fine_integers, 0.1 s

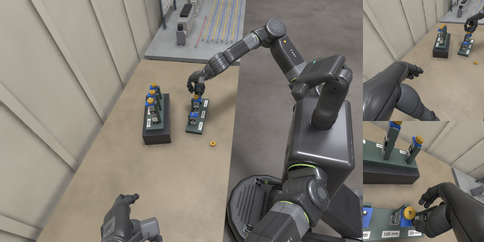R 547 -156 152, 0 1 -100, 97 -24 0, 33, tips 15 23 124, 23 71 125, 6 71 125, -10 40 66, -21 39 60. L 434 481 337, -21 -36 -91, -87 50 0, 96, tips 15 12 123, 21 -106 124, 4 -106 125, -13 -107 122, -28 -104 102. Base. Camera 257 557 871, 31 -56 -77, -91 -40 -8
54721,-15628,15220,-24694,-19324,-75,3330,1482,2288,12434,2339,7105,12544,607,7131,12512,-956,4003,6593,-2092,3863,5953,43394,48051,33693,13748,-23787,3011,9600,1504,1201,12308,2111,-10566,12423,402,-10619,12530,-1255,-10691,12154,-2815,-10436,10223,0,0,0

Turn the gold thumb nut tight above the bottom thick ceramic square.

55242,-10560,15150,-24356,-19802,29,3275,1470,2277,12435,2332,7071,12539,611,7170,12498,-957,4001,6559,-2112,3877,5868,43623,48387,33433,13730,-23755,3030,9600,1502,1197,12309,2111,-10563,12425,402,-10616,12531,-1256,-10692,12153,-2815,-10435,10223,-8,-11,-2
